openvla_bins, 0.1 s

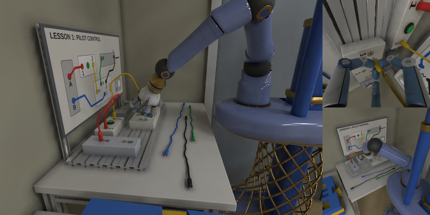R -91 20 809, -42 63 66, -64 -72 27, 10, tips 0 -11 132, 13 6 132, -12 6 132. Base. Camera 378, -1 -95 -32

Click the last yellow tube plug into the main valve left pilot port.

127 130 129 126 128 128 0 128 128 128 128 128 128 128 128 128 128 128 128
